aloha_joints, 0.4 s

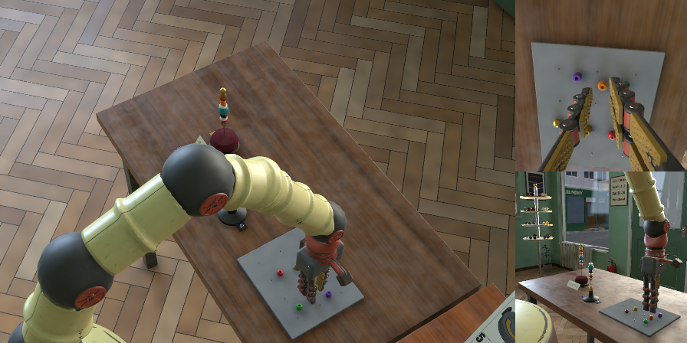R joints 24 25 32 89 1 34 -99, 555 -233 66, 0 0 -100, -96 27 0, 23. Torso joints 264. Camera -192 -575 1602, 49 33 -81, 58 -82 2
[0.423, 0.437, 0.554, 1.560, 0.009, 0.586, -1.724, 0.18, 0.264]

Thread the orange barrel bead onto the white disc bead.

[0.422, 0.487, 0.575, 1.538, 0.011, 0.542, -1.725, 0.18, 0.264]
